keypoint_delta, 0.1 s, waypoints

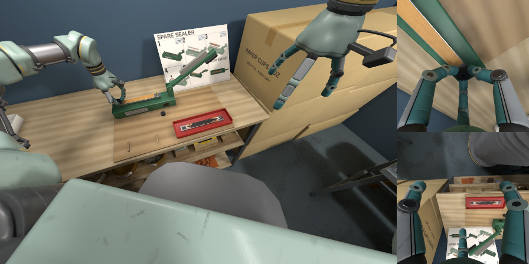R 240 215 285, 0 100 0, -98 0 21, 142, tips 0 -82 147, 71 41 147, -71 41 147. L -395 448 493, 0 100 0, 19 0 -98, 20, tips 0 19 146, 15 -9 145, -16 -8 146. Base. Camera 544, 0 83 56, 100 0 0

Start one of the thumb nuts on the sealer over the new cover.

R501500500499501500499500500 L499502500498501513504501485t500490495i487509493m515508492 B500500500
